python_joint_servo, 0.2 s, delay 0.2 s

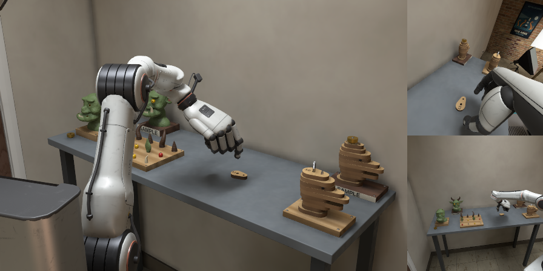R joints -9 25 82 -72 97 106, 696 -72 964, 32 -13 -94, -34 -94 1, 45, tips 21 21 176, 22 112 178, 9 62 105, -14 57 94, -30 55 85. Torso joints 384. Base. Camera -605 -438 1513, 89 30 -35, 32 -95 -1
arm.servo_j([-0.157, 0.428, 1.431, -1.257, 1.694, 1.854])
arm.gripper.move(0.045)
arm.move_thumb(0.021, 0.021, 0.176)
arm.move_index(0.022, 0.112, 0.178)
arm.move_middle(0.009, 0.062, 0.105)
arm.move_ring(-0.014, 0.057, 0.094)
arm.move_little(-0.030, 0.055, 0.085)
torso.move(0.384)
base.move(0.000, 0.000, 0.000)

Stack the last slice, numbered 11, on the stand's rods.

arm.servo_j([-0.107, 0.603, 1.220, -1.224, 1.756, 1.679])
arm.move_thumb(0.021, 0.021, 0.177)
arm.move_index(0.021, 0.112, 0.178)
arm.move_middle(0.009, 0.062, 0.106)
arm.move_little(-0.029, 0.055, 0.085)
